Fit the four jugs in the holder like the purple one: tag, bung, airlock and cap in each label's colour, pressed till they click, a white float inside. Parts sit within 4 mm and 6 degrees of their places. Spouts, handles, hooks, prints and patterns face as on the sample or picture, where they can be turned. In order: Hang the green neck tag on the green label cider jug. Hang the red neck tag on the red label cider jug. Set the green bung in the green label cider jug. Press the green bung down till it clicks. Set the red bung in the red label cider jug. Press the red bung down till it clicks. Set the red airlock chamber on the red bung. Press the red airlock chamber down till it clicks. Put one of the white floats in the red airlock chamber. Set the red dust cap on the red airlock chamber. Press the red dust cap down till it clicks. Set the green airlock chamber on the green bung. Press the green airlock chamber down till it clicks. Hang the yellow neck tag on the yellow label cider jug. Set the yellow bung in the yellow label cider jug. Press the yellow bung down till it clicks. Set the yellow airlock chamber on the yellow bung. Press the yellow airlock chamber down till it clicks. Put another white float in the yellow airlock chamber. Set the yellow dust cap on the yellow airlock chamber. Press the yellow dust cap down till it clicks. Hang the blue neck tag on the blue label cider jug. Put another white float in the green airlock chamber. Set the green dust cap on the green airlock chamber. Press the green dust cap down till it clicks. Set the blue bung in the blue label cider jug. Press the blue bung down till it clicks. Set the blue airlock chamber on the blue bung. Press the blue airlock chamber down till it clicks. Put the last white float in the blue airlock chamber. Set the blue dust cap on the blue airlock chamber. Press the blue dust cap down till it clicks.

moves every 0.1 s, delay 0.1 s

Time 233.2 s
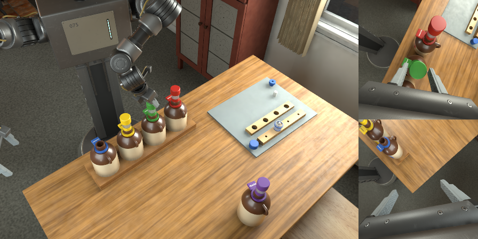C550 R369714391525597504516500401110e321642445 L475741480525591532579500438052e491642499

L500489500
L502489503
L504492506
L504497506
hold
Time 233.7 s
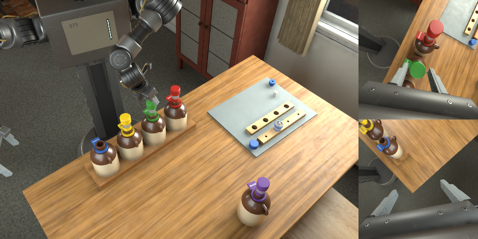C550 R369714391525597504516500401110e321642445 L476737482525591532579500438052e492639501

hold
L500500500500500500469
hold
hold
hold
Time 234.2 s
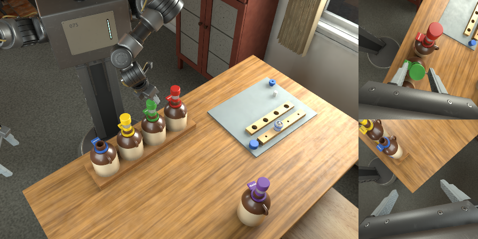C550 R369714391525597504516500401110e321642445 L476737482525591532579500438039e492639501

L500500500
hold
hold
L500503500
L500506500
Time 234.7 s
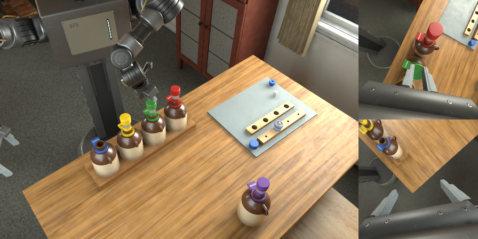C550 R369714391525597504516500401110e321642445 L476737482525591532579500438021e492639501

L500509500e498504497
L500511500
L500514501
L501516500
L501518500
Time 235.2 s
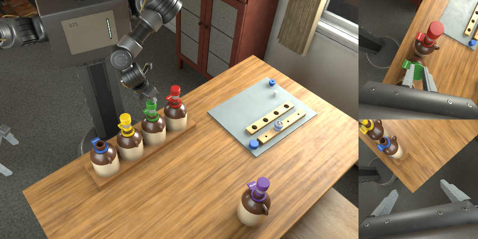C550 R368714392526597504516500401110e321642444 L476738482526591531579499438021e491640500

L501519500
hold
hold
L501509500
L501500500
L501494500
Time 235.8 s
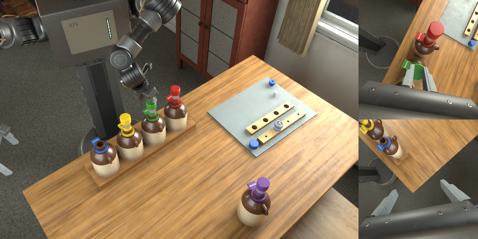C550 R369714392526597504516500401110e321642445 L476738482526591532579499438021e491640500

L500489500
L499483501
L499479502
L500481501e494483508
L501486500e492485507
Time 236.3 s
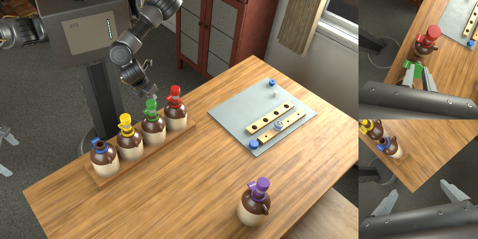C550 R369714391525597504516500401110e321642445 L476732482525591532579500438021e491634503

Le493490504
L500497500
hold
hold
hold
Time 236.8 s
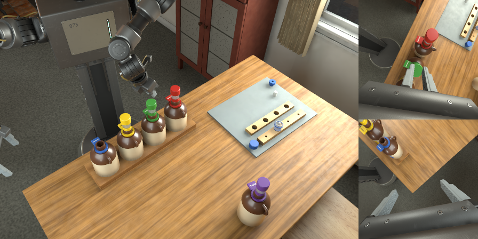C550 R369714391525597504516500401110e321642445 L476729482525591532579500438021e489632505

B504500503
B516500511
B532501523
R504502496 B545501533
R507504494 B550502536
